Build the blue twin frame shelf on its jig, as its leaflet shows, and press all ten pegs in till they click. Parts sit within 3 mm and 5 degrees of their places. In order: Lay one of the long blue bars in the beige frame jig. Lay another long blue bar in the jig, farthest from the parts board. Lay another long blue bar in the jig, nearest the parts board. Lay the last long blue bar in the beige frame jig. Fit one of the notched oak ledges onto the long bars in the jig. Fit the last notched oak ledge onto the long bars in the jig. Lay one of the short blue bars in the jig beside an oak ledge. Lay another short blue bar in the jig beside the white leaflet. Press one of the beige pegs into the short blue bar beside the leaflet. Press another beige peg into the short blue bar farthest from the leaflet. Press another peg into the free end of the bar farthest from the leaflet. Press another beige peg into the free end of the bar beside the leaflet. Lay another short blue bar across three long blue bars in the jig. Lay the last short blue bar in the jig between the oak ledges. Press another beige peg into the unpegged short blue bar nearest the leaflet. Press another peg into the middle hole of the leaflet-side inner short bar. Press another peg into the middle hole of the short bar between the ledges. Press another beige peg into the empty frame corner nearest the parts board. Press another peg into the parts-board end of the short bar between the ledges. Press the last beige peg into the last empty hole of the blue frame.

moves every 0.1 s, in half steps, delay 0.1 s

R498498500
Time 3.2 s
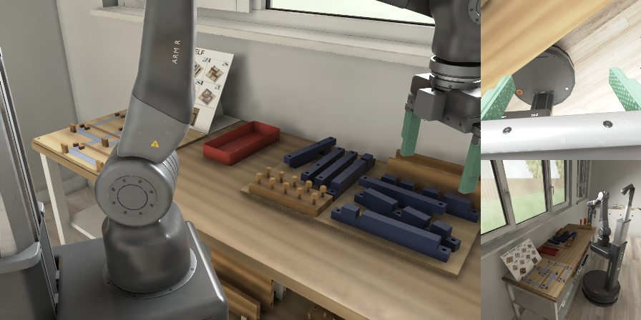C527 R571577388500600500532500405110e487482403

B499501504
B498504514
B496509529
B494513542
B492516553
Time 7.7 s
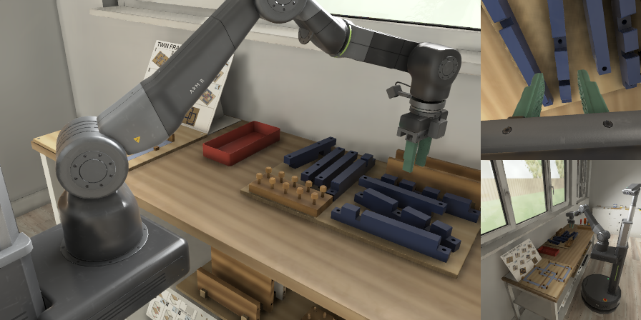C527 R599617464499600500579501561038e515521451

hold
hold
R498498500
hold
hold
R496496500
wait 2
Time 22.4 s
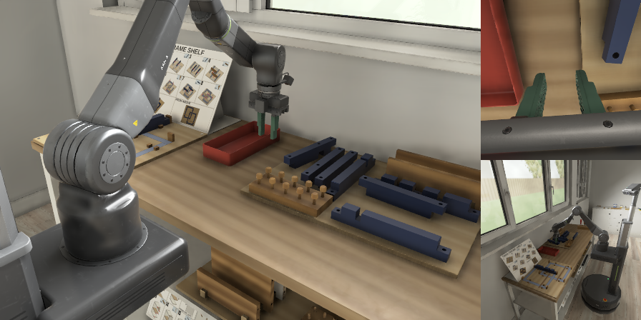C527 R527631543500600500577501436034e477515490

R592504448
R592502448
R594502450
R592504450
R592506450
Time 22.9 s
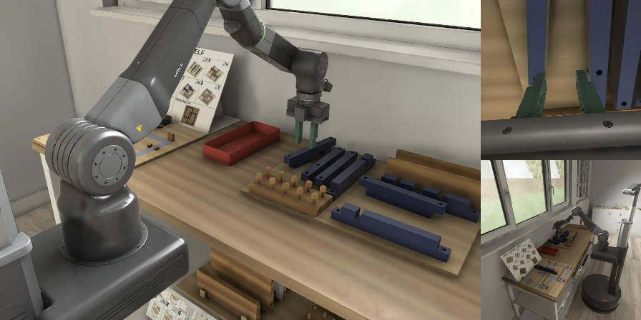C527 R556633528500600500578500437034e493521485

R592508450
R588512452
R580516456
R558520468
R534520480
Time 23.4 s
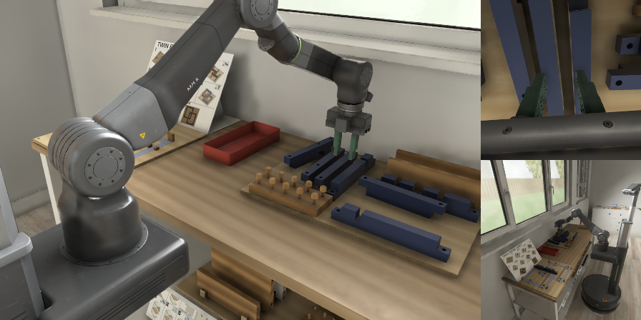C527 R577636517500600500577500437034e506532480

R514510492
hold
hold
hold
hold
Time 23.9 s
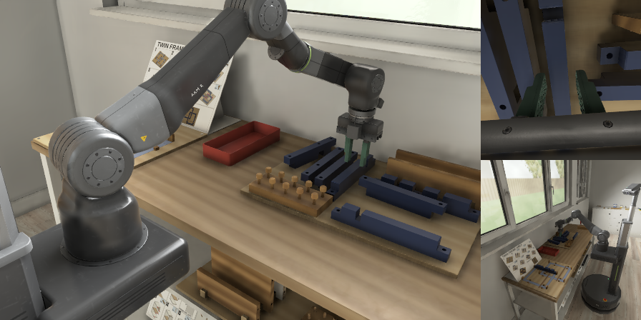C527 R581638515500600500577500437034e508534480

hold
R496500500
hold
R496498500
hold
R498498500
hold
R498506500500498500500
R496516500
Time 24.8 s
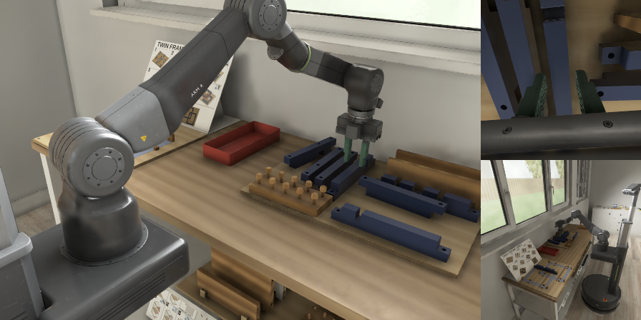C527 R580639516500600500578500437034e508534480

R496526502
R498532500
R498530500
R498524500
R498516500
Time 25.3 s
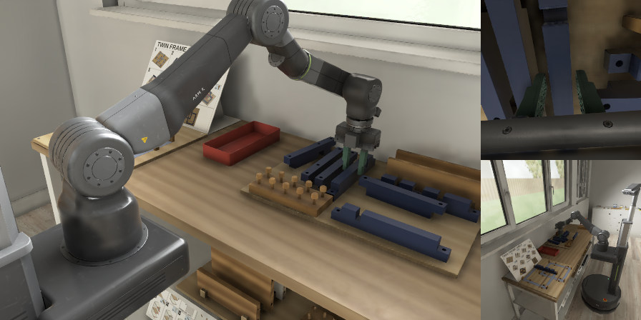C527 R580646516500600500578500437034e510538482

R498506498
hold
hold
R498498500500500500466
hold
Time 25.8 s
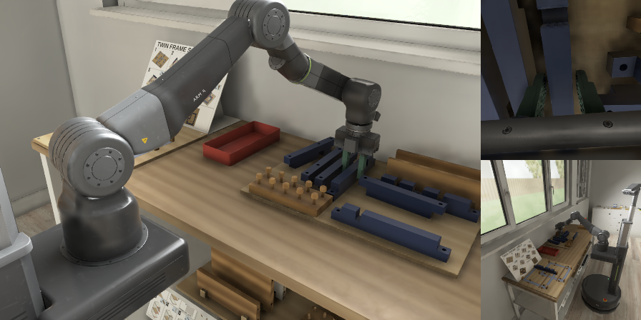C527 R580648516500600500578500437032e510539482

hold
hold
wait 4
R498476500
R498452500
R494430500500498500500
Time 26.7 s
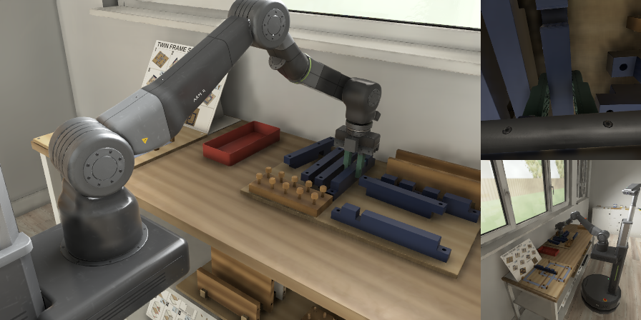C527 R580643516500600500578500437023e509536481

R488422504500494500500
R468426514500484500500
R448440524500474498500
R434460530500468498500
R430474532498464500500
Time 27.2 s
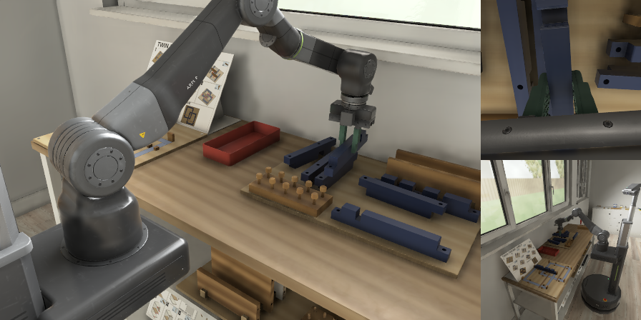C527 R572627520501600500587499450023e499523480

R428486534498464500500
R428492534500464500500
R426494532500462500500
R428494532500462498500
R428496532500464498500
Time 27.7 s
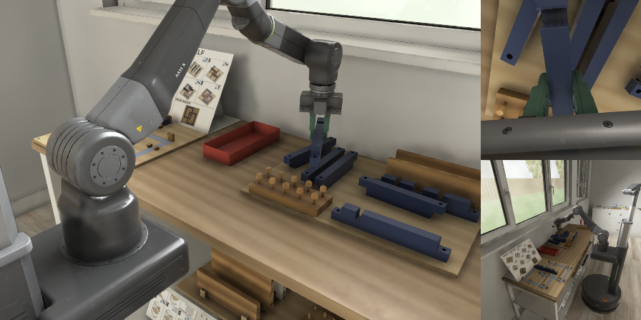C527 R550625530502600500599498487023e487515483

R428496532500464500500
R428496532498464500500
R428496534498464500500
R428496534500464500500
R428496532500464500500
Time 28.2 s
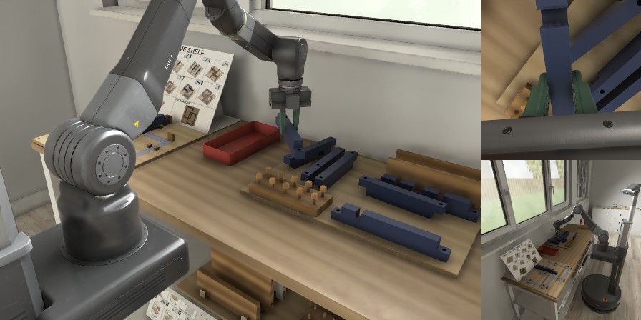C527 R532625538502600499598498518023e475511487

R428496532500464500500
R430496532500464500500
R430498532500464500500
R428496532500464498500
R428496532500464498500
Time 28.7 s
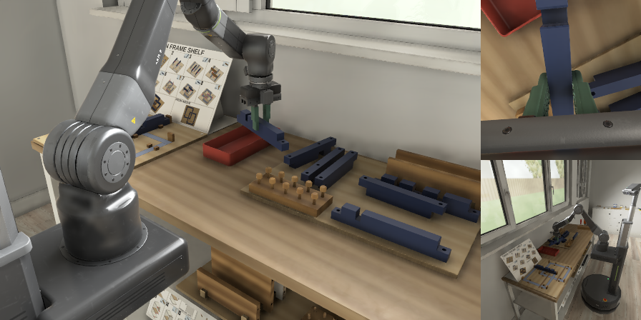C527 R511624548503600500584497554023e464508490

R430496532500464500500
R430496532500464500500
R430496532500462500500
R428496532500462500500
R428496532500464500500
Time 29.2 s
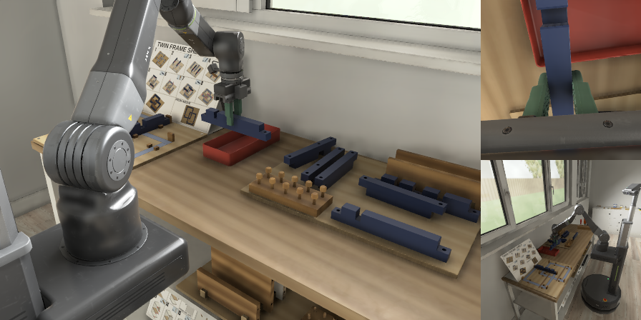C527 R491624558504600501560497580023e453508493

R430496532500464500500
R430496530500464500500
R430496532500464500500
R430496532500464498500
R430496532500464498500
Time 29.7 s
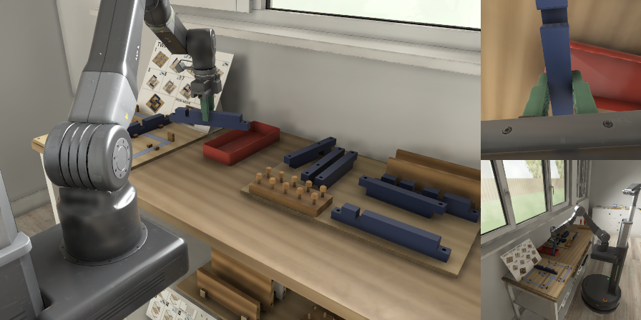C527 R473624566504600501532497595023e443509497

R430494532500464500500
R430494532500464500500
R430496530500464500500
R430496530500464500500
R430496532500464500500
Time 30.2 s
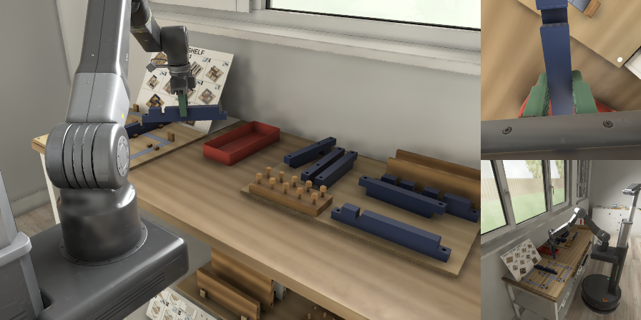C527 R453623575505600502497498600023e433512500

R428496532500462500500
R428496532500462500500
R430496532500464500500
R430494530500464500500
R430496530500464500500
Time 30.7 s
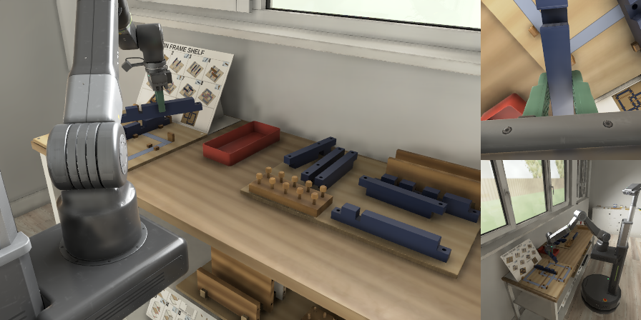C527 R433623584504600503462499593023e423517504

R430496532500464500500
R430500532500464500500
R430500530500464498500
R436506528500466498500
R444510524502472500500
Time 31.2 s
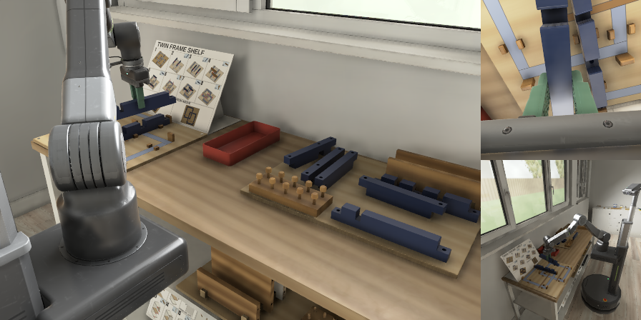C527 R414623593504600504433500574023e413525508

R462514516502480502500
R478516508500488500500
R492510504
hold
R500496496
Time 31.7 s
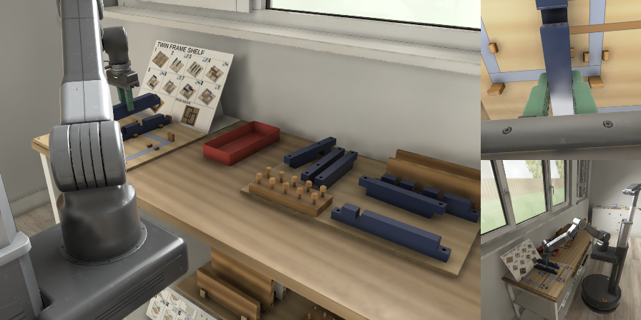C527 R406628597504600504423500564023e410529511

hold
hold
B500507500
B500520500
B499535500
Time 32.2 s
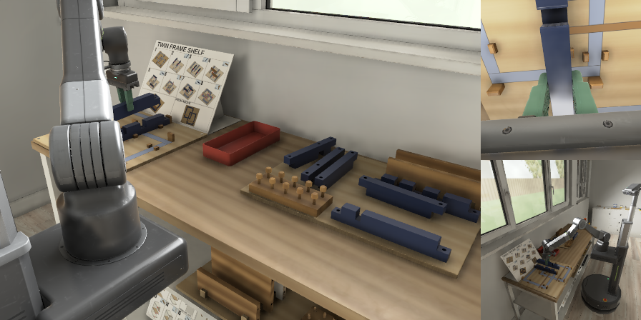C527 R405627598503600504424500564023e407529513

B499546499
B499553499
B499557499
B499558500
B500555500
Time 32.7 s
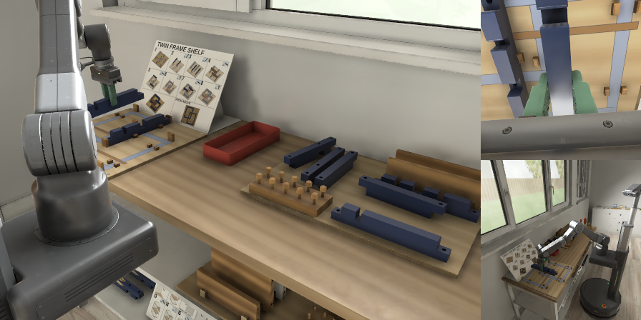C527 R384628616504600504424500565023e385529531

B500548500
B499538499
B499525499
B500511500
hold
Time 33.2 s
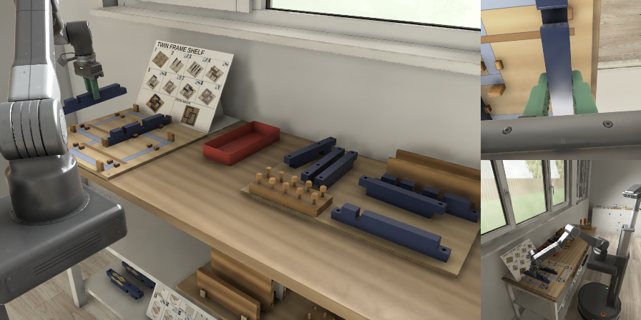C527 R367627629504600504424500565023e371529543

hold
hold
R496500500500498500500
hold
hold
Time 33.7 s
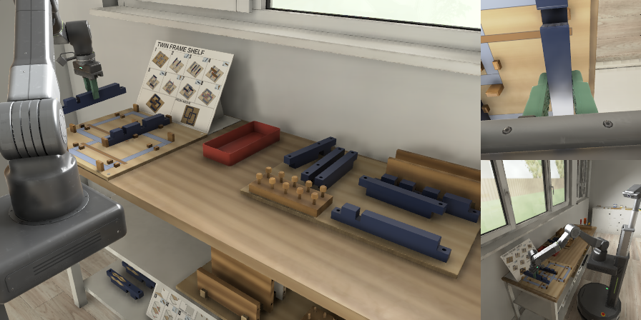C527 R368628629504600504423500564023e371529543

hold
R512502508
R524508520500502500500
R532516528
R532524528
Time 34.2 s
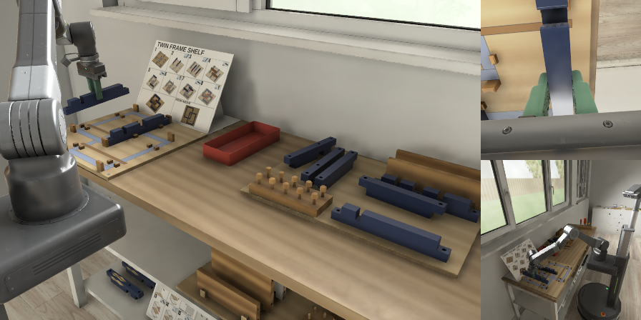C527 R373631634503600504424500565023e373534546

R522534518502502500500
R512540506
R504532498
R500522498
R496512496
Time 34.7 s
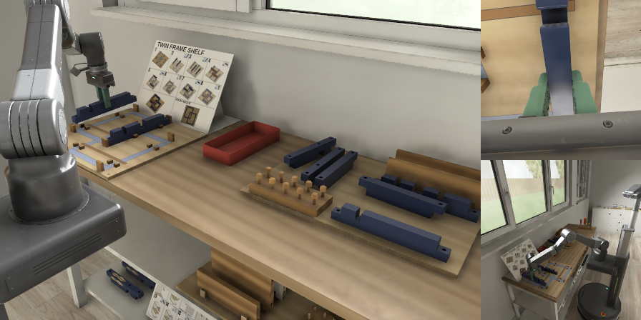C527 R375640636504600504424500565023e374540550

R494508492
R496502492
R498500492
R498504494496500502500
R498512494494498504500
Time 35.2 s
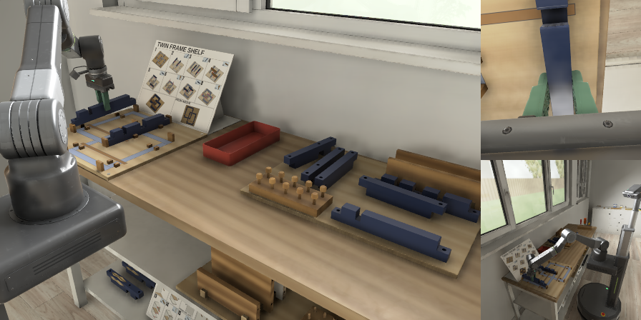C527 R375642636503600503424500566024e374541550

R500518496494498504500
R500520498496500504500
R500522498498500504500
R500518498
R502512498
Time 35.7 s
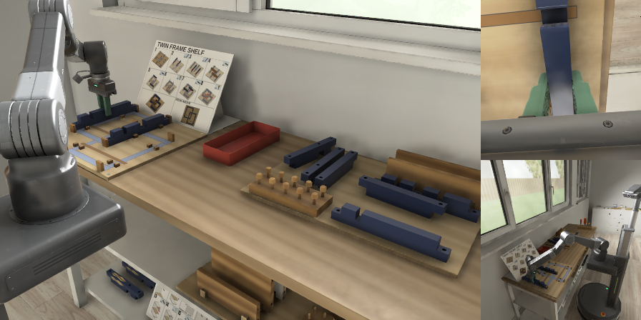C527 R375647636500600500424500565024e375546553

R500506498
R500502498
hold
hold
R500496498
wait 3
R500498498500500500510
hold
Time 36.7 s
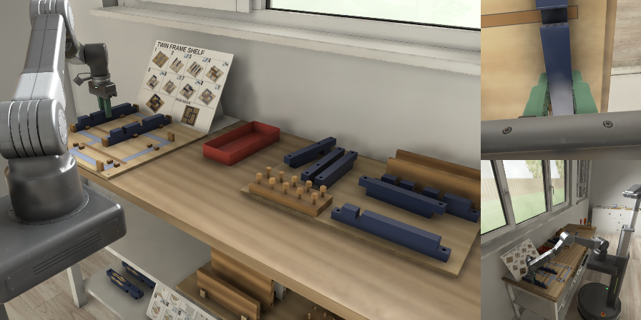C527 R375648636500600500424500565023e375547553

hold
hold
hold
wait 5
R502498496
R502498494
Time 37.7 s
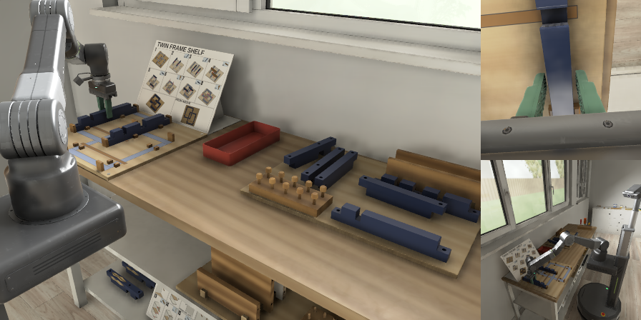C527 R375648636500600500424500565033e375547553

R502496496
hold
hold
R500480496
R502456496
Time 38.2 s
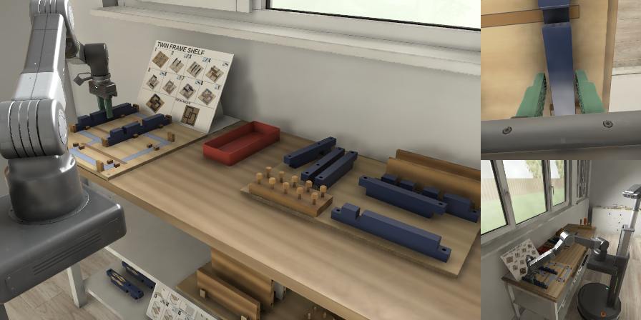C527 R375645636500600500424500565033e375546552

R508428490500504500500
R518412482500506500504
R536416464500510500500
R554430448500516500500
R566450438500520500500
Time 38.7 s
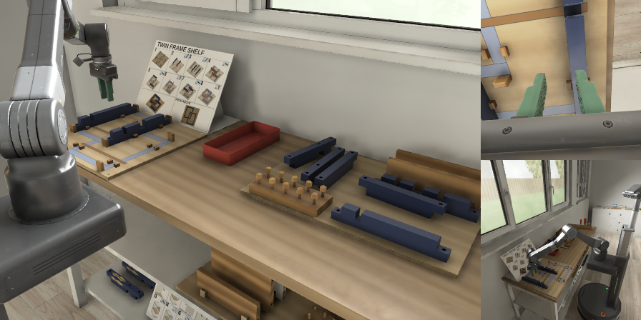C527 R385625627500600500431499572038e380529544

R574468432500522500500
R576484428500524500500
R578494426498524500500
R578500426498522500500
R578502426500522498500
